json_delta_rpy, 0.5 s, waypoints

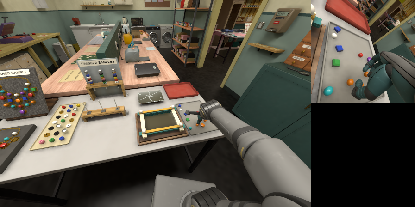R 445 -22 55, 0 0 -100, 94 -34 0, 14, tips 14 20 90, 14 58 92, 5 36 62. Base. Head 8 42. Camera 38 170 528, 73 10 -68, 14 -99 0

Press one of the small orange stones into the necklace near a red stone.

{"arm": {"position": {"x": 1.0, "y": -6.5, "z": -28.9}, "rotation": {"roll": 0.0, "pitch": -0.2, "yaw": 0.0}, "thumb": {"thumb_x": 0.6, "thumb_y": -0.1, "thumb_z": 0.0}, "index": {"index_x": 0.0, "index_y": 0.1, "index_z": -0.1}, "middle": {"middle_x": 0.0, "middle_y": 0.5, "middle_z": -0.6}}, "base": {"forward": -0.1, "left": -0.2, "turn_left": 0.0}}
